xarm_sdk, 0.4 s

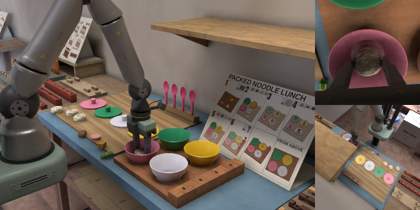R 396 -112 57, 0 0 -100, 1 -100 0, 52. Base. Camera -238 -1023 650, 57 74 -36, 79 -62 -2
arm.set_servo_cartesian([396.3, -111.7, 57.4, -179.9, -0.2, 0.3])
arm.set_gripper_position(398)
base.move(0.0, 0.0, 0.0)

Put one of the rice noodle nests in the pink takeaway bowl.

arm.set_servo_cartesian([395.9, -111.4, 41.8, -180.0, -0.3, 0.3])
arm.set_gripper_position(514)
base.move(0.0, -0.1, 0.0)
